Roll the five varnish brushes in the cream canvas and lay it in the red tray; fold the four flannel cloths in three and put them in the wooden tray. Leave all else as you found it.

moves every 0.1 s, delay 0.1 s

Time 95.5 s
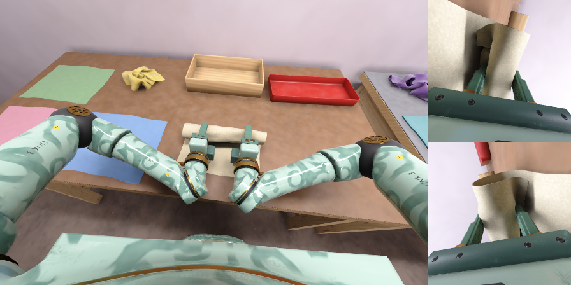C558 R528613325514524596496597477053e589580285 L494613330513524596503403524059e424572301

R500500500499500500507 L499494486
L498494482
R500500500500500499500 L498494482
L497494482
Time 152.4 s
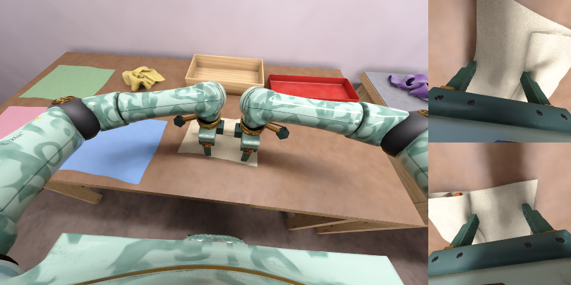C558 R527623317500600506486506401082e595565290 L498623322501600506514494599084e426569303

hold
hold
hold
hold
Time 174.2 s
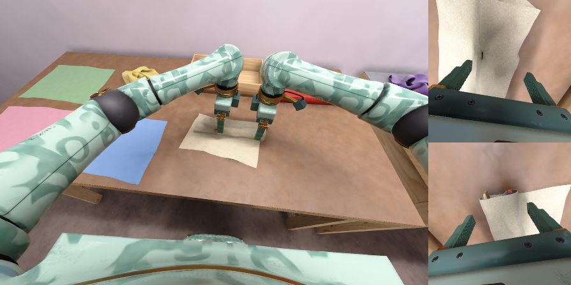C558 R539617334500600500477500403098e597562290 L511617341500600499524501597098e448568304

R497516498 L500517497
R498509498 L500509498
R499503499
hold
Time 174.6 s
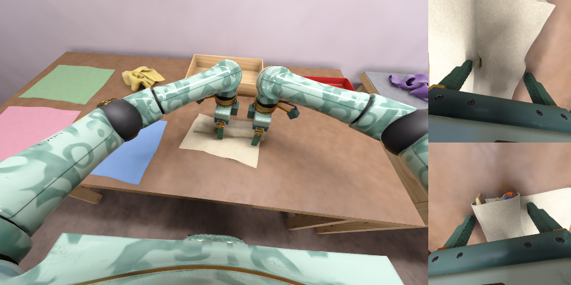C558 R538623334500600500477500403098e596564289 L511623341500600500524500597098e448570303

R500500500500500500497 L500499499501500500497
hold
R500499499500500500497 L500500500500500500497
hold
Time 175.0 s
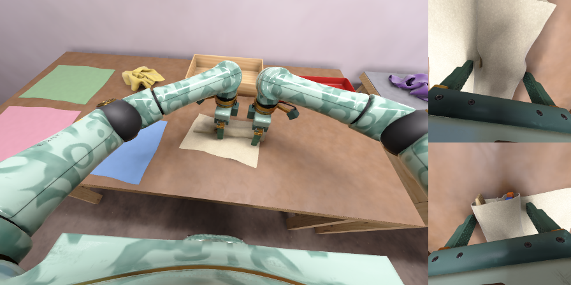C558 R539624334500600500477500403095e596564289 L511623340500600500524500597095e448570303

R500499499500500500497 L500499499500500500497
L500499499
R500500500500500500497 L500499500500500500497
hold
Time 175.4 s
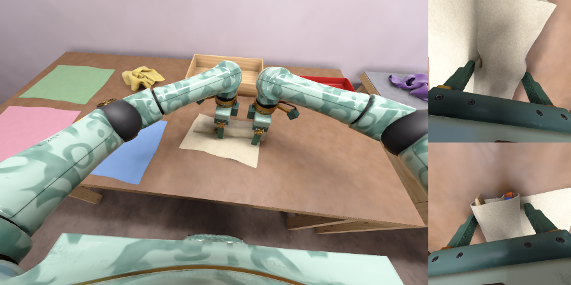C558 R539623334500600500477500403086e596564289 L511623341500600500524500597086e448570303

R500499500501500500497 L500499499500500500497
L500500499
R500499499500500500497 L500500499500500500497
hold
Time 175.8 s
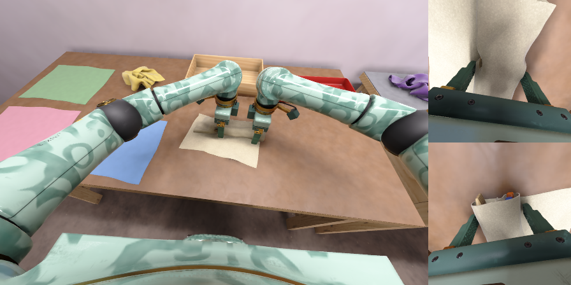C558 R539623334500600501477500403080e596564289 L511623341500600500524500597080e448570303

hold
R500500499500500500497 L500499500500500500497
hold
R500499500500500500497 L500499500500500500497
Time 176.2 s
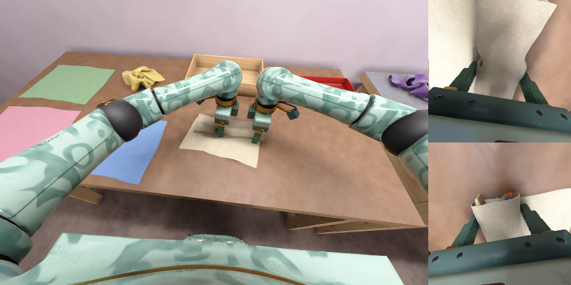C558 R539623334500600500477500403077e596564289 L511623341500600500524500597077e448570303

R500499500
R500499500500500500497 L500499499500500500497
hold
R500500499500500500497 L499500500500500500497
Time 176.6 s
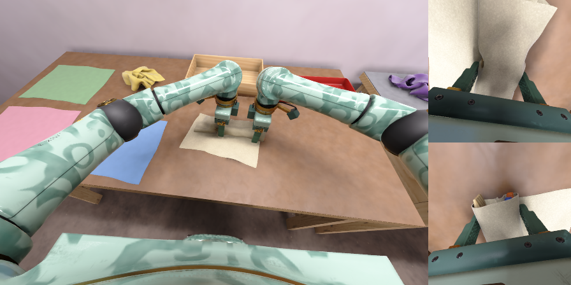C558 R539623334500600500477500403071e596564289 L511623341500600500524500597072e448570303

L499500500
R500499499500500500497 L500500499500500500497
hold
R500499500500500500497
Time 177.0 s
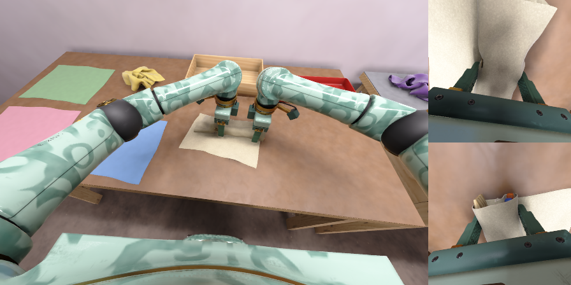C558 R539623334500600500477500403066e596564289 L511623341500600500524500597069e448570303

hold
R499500499500500500497
hold
R499500499500500500497 L500499500
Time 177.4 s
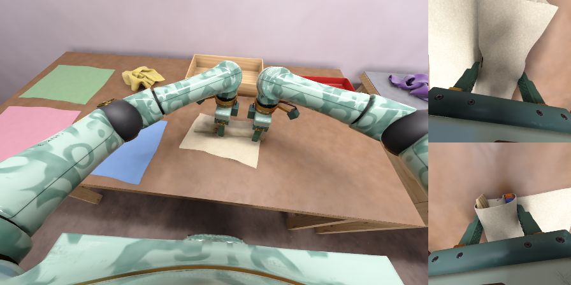C558 R539623334500600500477500403060e596564289 L511623340500600500524500597069e448570303

hold
R500499499500500500497
hold
hold
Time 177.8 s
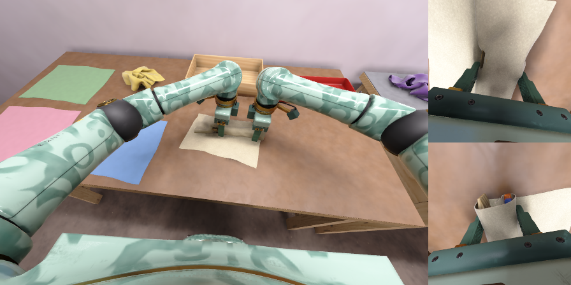C558 R539623334500600500477500403057e596564289 L511623341500600500524500597070e448570303

hold
hold
hold
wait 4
R499497500506500499500 L500497499505499499500
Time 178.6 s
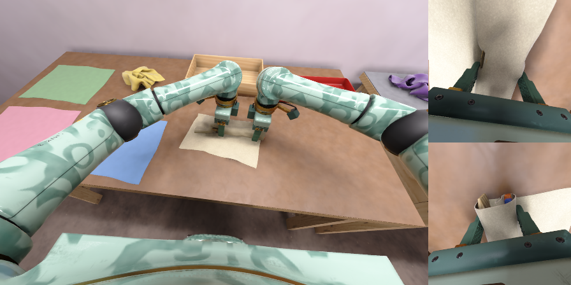C558 R539623334500600500476499403057e596564289 L511623341500600500524500597070e448570303

R499495499511500497500 L500494499510499498500
R499493498514500497500 L499493498513500497500
R499492498514500497500 L500492499514500497500
R500493499515500496500 L500493499515500497500
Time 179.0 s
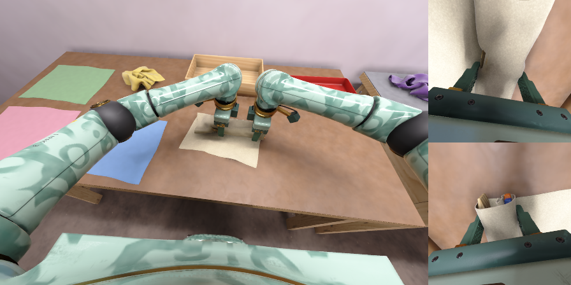C558 R538622334503599514476515404057e599564288 L511621340503599514523485596070e441572303

R500493499516499496500 L500493499516500496500
R499493498516499496500 L499493499516500496500
R499492498516500496500 L499492499516500496500
R499492498517500496500 L500492499517499496500
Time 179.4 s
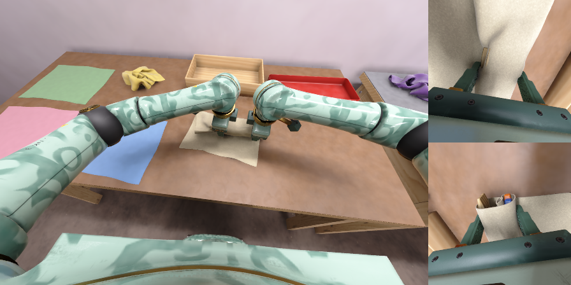C558 R538619333509593536478537410057e601564286 L511618340509593536522463590069e435575301

R500493498517499495500 L500492499517499496500
R499493498517499495500 L500492499517500496500
R499493498518500496500 L500492499517500496500
R499493498518500496500 L500493498517500496500
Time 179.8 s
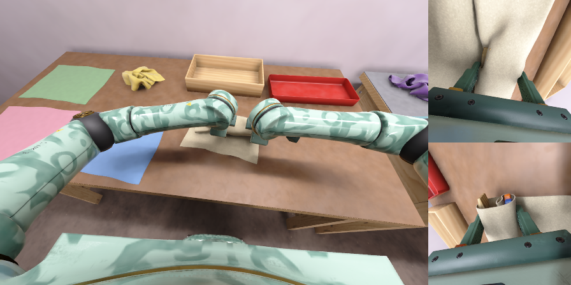C558 R538616333514581557481559422057e601567285 L510616339514580558519441578069e430578299

R499493497518499496500 L500493498518500496500
R499494498517499495497 L500494498518500496500
R499495498517500495500 L500494498517500495500
R499495498517500495500 L500494499517500496500
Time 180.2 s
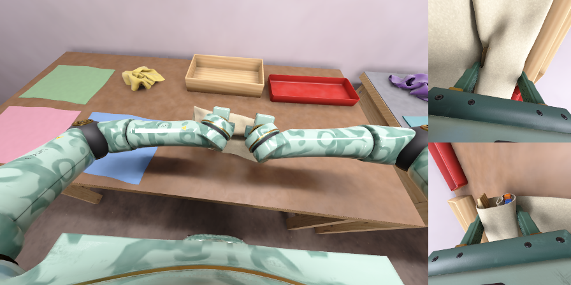C558 R538613332518563576485578439056e600572284 L510613339518562576515422561069e427582296

R499496498517500496500 L500495498517500496500
R499496498517499496500 L500495498516500496500
R499496498516499495500 L500495498516500496500
R499497498515500495500e493510498 L500496498515500496500
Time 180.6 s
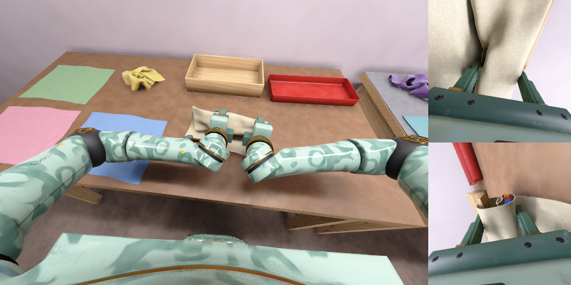C558 R538612332521542588490591459056e598578282 L510611338521542588510409541069e426586293

R499498498515500496500 L500497498514500496500
R499498498514500496500 L501497498514500497500
R499498498512500496500 L501497498513500497500e502503499
R499499499508500498500
